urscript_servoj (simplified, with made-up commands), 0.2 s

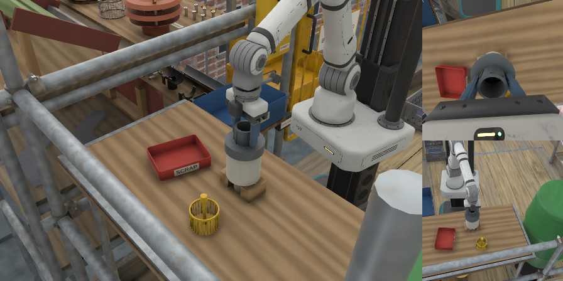R joints -17 18 95 -1 68 12, 551 144 211, -1 -1 -100, -8 100 -1, 60. Torso joints 407. Camera 1071 851 866, -40 -68 -61, -86 52 -1
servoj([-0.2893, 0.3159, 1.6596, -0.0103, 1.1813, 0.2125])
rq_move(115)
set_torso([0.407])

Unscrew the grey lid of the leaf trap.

servoj([-0.2854, 0.3195, 1.6527, -0.0012, 1.1907, -0.3100])
rq_move(137)
